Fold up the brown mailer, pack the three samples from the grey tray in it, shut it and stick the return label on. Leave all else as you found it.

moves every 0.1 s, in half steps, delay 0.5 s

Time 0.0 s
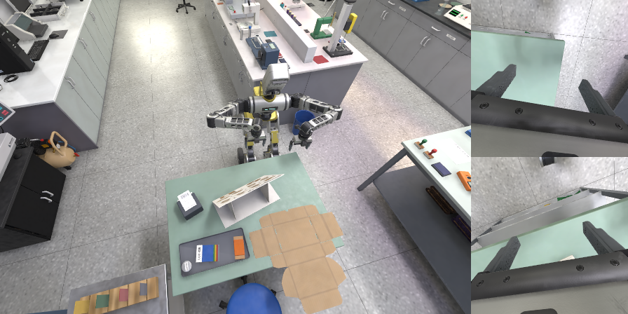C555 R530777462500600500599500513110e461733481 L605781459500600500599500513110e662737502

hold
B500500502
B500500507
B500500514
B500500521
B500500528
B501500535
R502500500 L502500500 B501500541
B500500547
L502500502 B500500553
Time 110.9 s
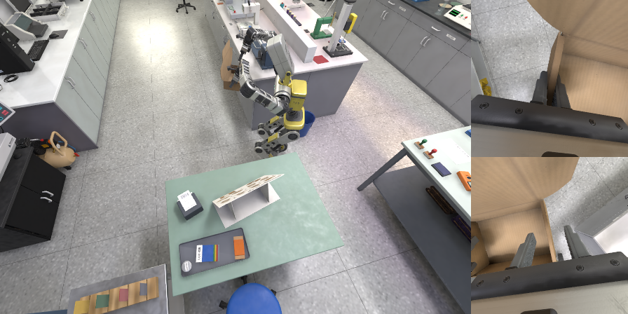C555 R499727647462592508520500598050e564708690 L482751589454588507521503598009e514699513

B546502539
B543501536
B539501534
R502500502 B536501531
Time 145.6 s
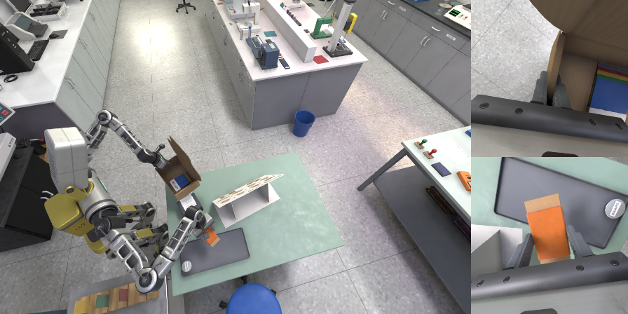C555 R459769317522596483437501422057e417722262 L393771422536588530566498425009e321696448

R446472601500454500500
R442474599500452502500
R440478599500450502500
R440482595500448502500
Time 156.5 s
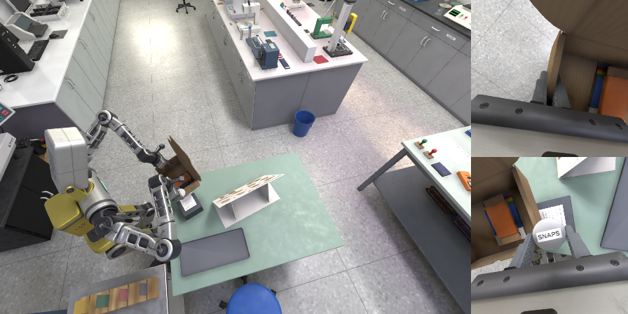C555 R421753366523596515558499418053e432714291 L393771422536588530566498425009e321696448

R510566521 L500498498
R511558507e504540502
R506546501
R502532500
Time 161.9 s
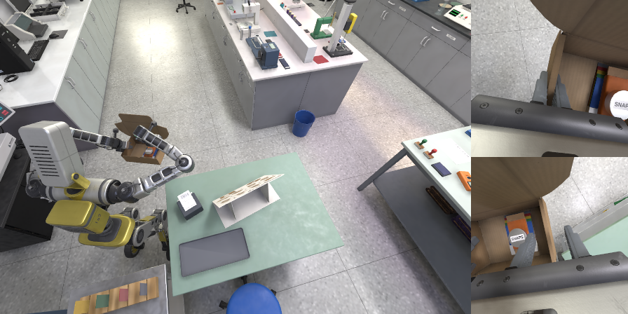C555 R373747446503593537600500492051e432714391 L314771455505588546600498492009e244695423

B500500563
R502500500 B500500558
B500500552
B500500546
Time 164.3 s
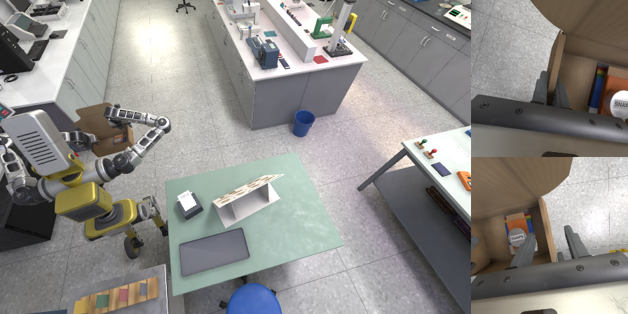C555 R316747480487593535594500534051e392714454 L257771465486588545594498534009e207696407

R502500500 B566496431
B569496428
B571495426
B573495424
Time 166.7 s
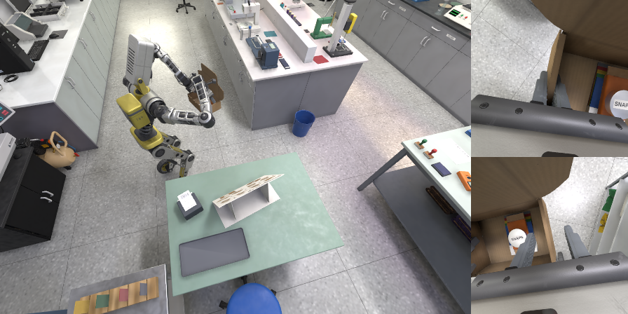C555 R456747545529593523562500421051e455714464 L422771595538588528562498422009e351696624

L498498500 B525499474
B520499480
B514500486
R498498502500498498500 L498498500 B509500491
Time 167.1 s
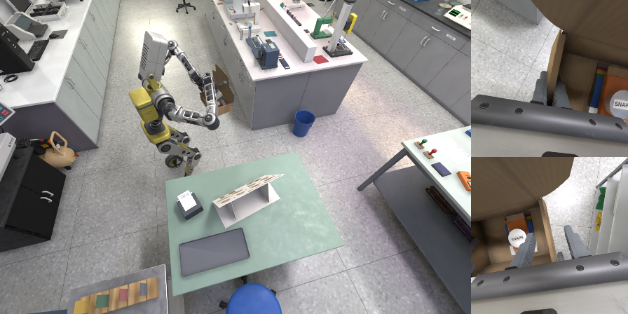C555 R473747540532593519550500414051e462714460 L447771594542588522550498414009e381696633

hold
hold
hold
L500498500
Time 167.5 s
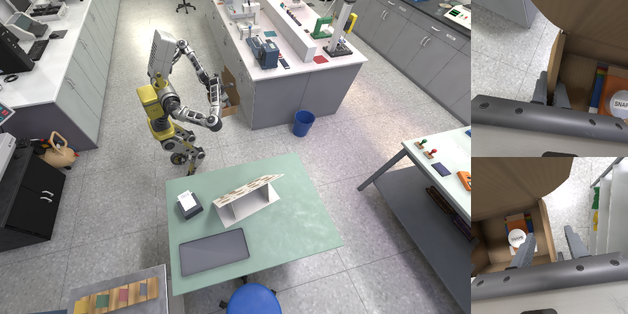C555 R483747536533593516543500410051e465714457 L461771592543588519543498410009e399696636

L502498500498498500500
L500498500
hold
hold
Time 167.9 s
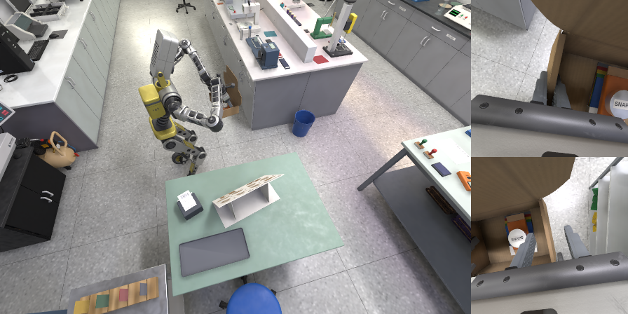C555 R485747535534593516543500410051e466714457 L464771592544588518542498409009e402696637

hold
B500500498
B501500494
B502500487
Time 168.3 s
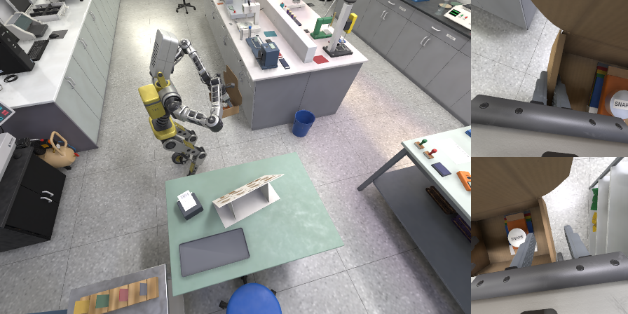C555 R485747535534593516543500410051e466714457 L464771592543588518543498410009e402696637

B504500480
B505500473
R500500498 B506500467
B507500460
L500498498 B509499454
B510499448
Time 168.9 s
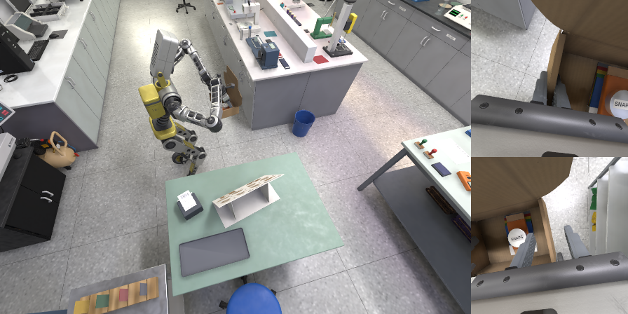C555 R485747533535593515541500409051e465714455 L465771590543588518541498409009e404696636

B510499442
R500500498 L500498498 B511500437
B512500433
B513499429
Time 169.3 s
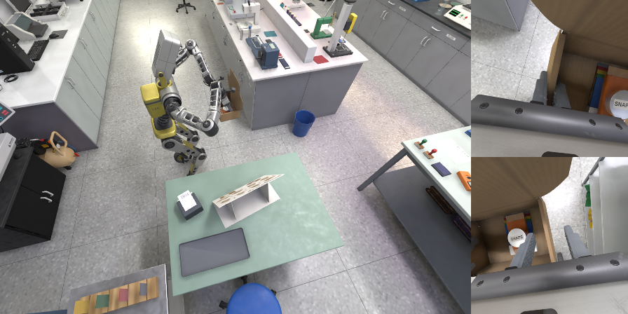C555 R487747523536593512532500405051e459714447 L472771582545588513532498405009e416696633

L500500498 B514499425
B514499422
B514499420
L500498500 B515499417
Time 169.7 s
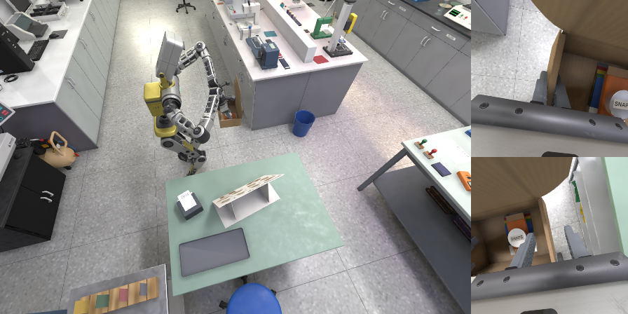C555 R486747501538593505513500401051e442714430 L484771562547588504513498401009e441696621

B515499415
B516499415
B516498415
B515498414
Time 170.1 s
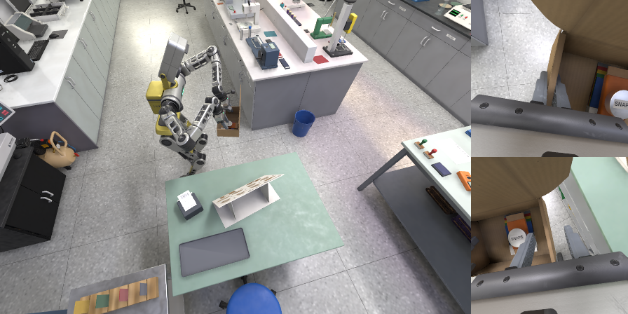C555 R482747480538593497493500400051e427714421 L491771540546588495493498400009e459696609

B515499415
B515499417
B515499419
B514499421
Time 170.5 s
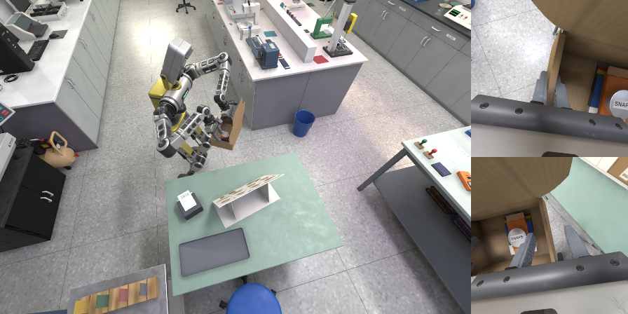C555 R468747452535593487466500406051e396714410 L494771507543588482466498406009e484696579

B514499423
B513499427
B512499432
B511499436
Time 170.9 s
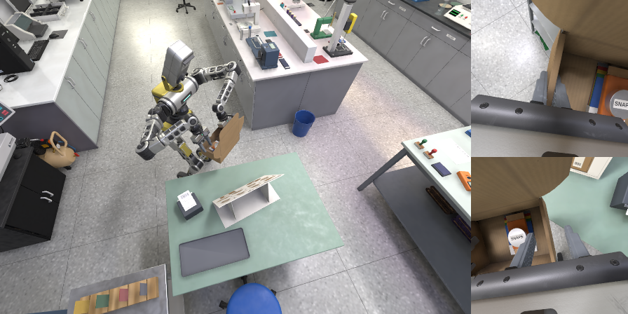C555 R450747431531593478443500418051e369714408 L488771478537588472443498418009e497696550

B511500441
B510500446
B509500452
L500498502 B507500458
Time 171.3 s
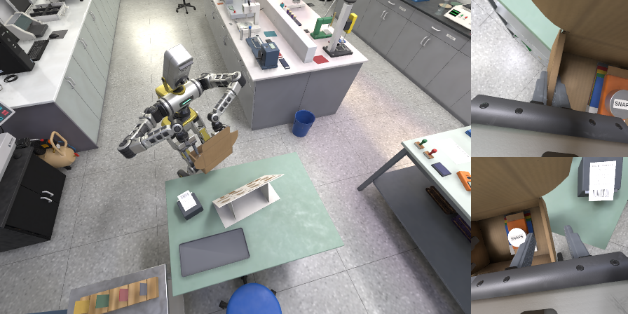C555 R432747418526593473428500431051e351714411 L479771456531588465428498430009e501696529

B506500464
R502500502 B505500471
B505500478
B503500484
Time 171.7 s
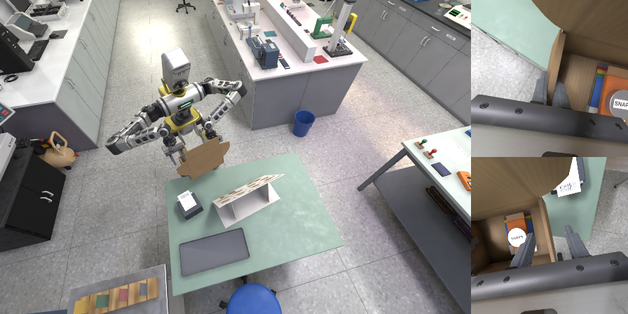C555 R414747410521593469417500445051e333714417 L467771439525588460417498444009e502696507

R502500500 L502498500 B502500491
hold
hold
L500500500
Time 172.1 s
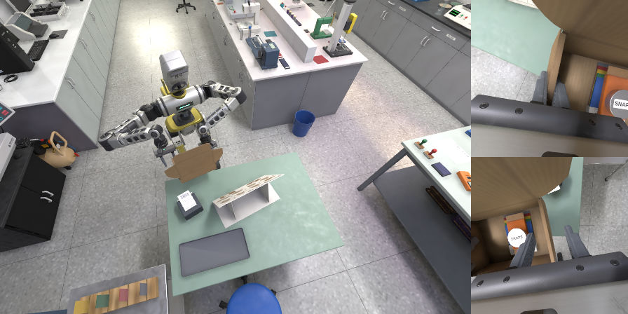C555 R402747407517593466411500454051e323714423 L458771430520588458411498454009e501696493

hold
hold
R525502492 L524500494
R553506482500498500500 L551504486498498502500
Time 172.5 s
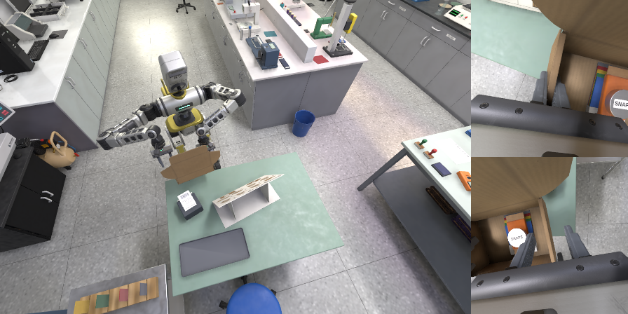C555 R399747406516593466410500457051e321714424 L456771427519588457410498457009e500696490

R574508474500496500500 L573506480498496502500
R584508471 L580508477500496502500
R588508471500496500500 L584506477500496502500
R590510470 L586508477498496502500
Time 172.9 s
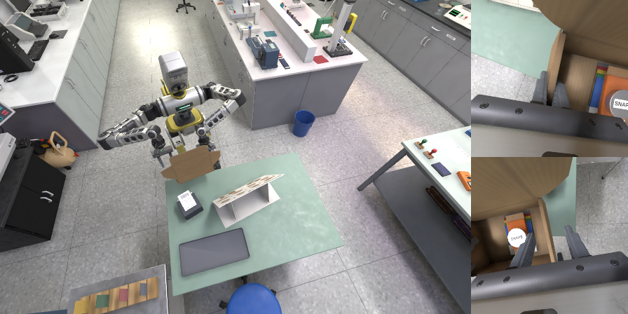C555 R400747406516593466410500457051e321714424 L456771427519588457410498457009e500696490

R588508471500496500500 L586508475498496500500e522510522
R586508471498496498500 L582506477498496500500
R574506474 L571504480
R558506479498498498500 L557504485498498502500
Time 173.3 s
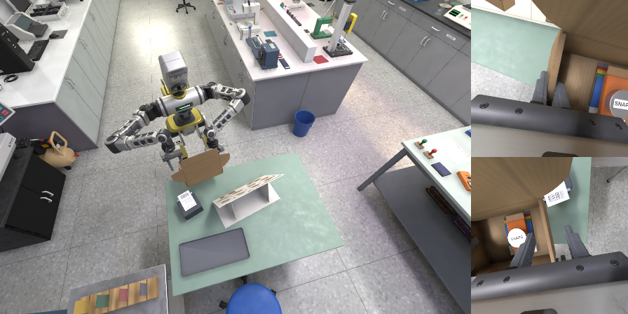C555 R416749400517593467411500455051e334713418 L472773423519589458411498455009e507698495

R533502487 L531502491
L510498497
R500498500
R500500500500500500500
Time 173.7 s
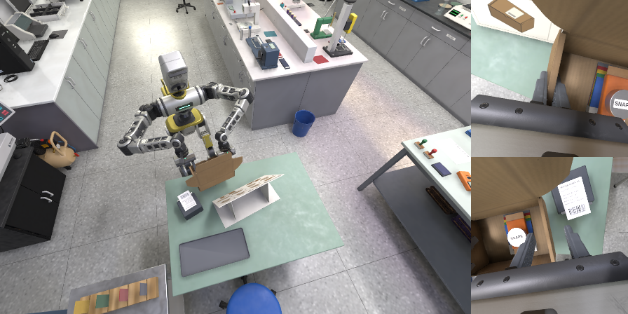C555 R435751394517593467412499453051e352713415 L490775418521588458412498452009e512701499

hold
hold
hold
hold
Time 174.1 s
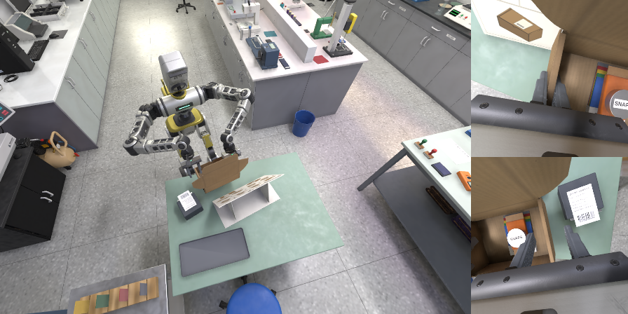C555 R440751392518593467412500452051e360714415 L496775417521588458412498452009e514703501

hold
L498498498
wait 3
R500502502 L500502502
R500514500e498508500 L500514502e500512500
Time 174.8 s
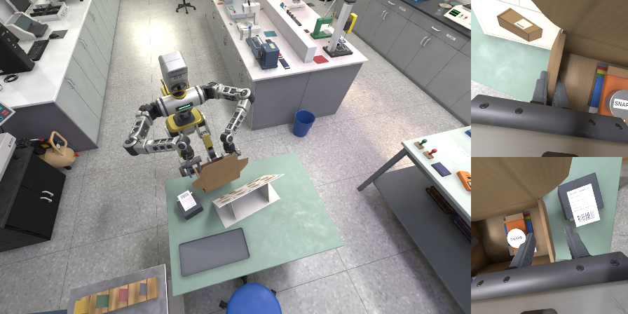C555 R441751392518593467412499452051e360714415 L496775417521588458412498452009e514703501

R500530500e498524500 L500530500e498528498
R500544500e498540500 L498542498e500544498
R500550500e498546500 L500548500e500548498
R500548500e500546500 L500548502e500548500
R500548500e500548500 L500546500e500548500
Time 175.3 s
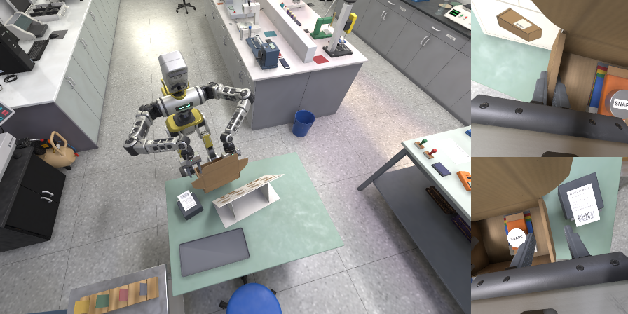C555 R441753392518593467412499452051e360714415 L496777417521588458412498452009e514704501

R500546500e500546500 L498542500e500548500
R500544500e500546500 L498544500e500548500
R500544500e500546500 L500544500e500548500
R500540500e500544500 L500538500e500544502
